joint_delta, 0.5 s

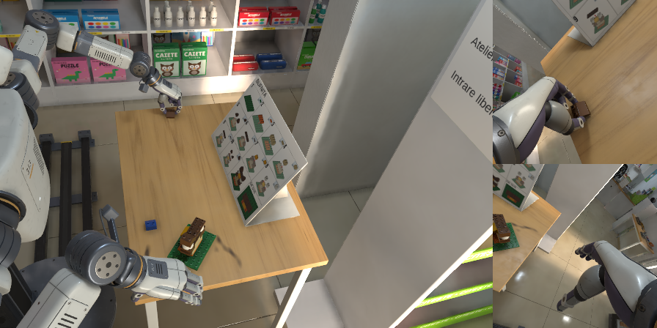R joints 119 93 -89 136 -95 85 -136, 390 -345 267, 0 0 -100, 100 0 0, 96, tips 15 -12 123, 21 106 124, 4 106 125, -13 107 122, -28 104 102. L joints 99 87 -121 96 88 -31 -1, 506 502 21, 0 0 -100, -98 17 0, 15, tips 15 -25 124, 15 -66 125, 6 -43 72, -10 -40 64, -21 -39 58. Torso joints 559. Base. Camera 364 -708 1035, 26 64 -72, 96 -25 12

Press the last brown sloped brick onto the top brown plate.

R500500500500500499499500 L511503521545459466547485t502479494i503520494m500500494r500500495l501500496 B500500500
